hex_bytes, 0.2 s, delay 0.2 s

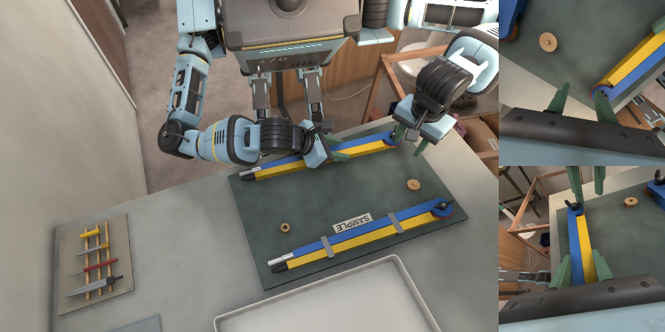R 149 693 453, 77 61 18, 23 0 -97, 38. L 308 677 445, -1 100 0, -65 -1 76, 46. Base. Camera 727, -10 85 52, 99 12 0

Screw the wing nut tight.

800800800800800800B386B58C68078037F06A394E800800800
